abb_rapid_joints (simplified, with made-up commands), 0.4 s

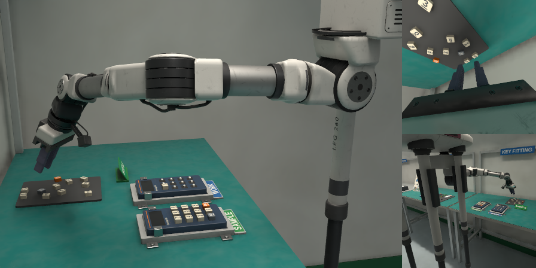R joints -5 95 103 78 -79 -57 -43, 829 -391 94, 38 -28 -88, 59 81 0, 24. Torso joints 652. Base. Camera 844 863 508, -32 -91 -27, -94 33 0
MoveAbsJ [-4.9,95.3,102.9,78.0,-79.2,-56.7,-43.1], v10, fine, tool0;
g_MoveTo 24.2;
Set_torso [652.5];
Set_base [0.0,0.0,0.0];

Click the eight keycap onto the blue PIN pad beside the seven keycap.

MoveAbsJ [9.8,91.6,106.4,55.2,-74.8,-63.8,-65.8], v300, fine, tool0;
Set_torso [653.4];
Set_base [-0.2,-0.2,0.0];
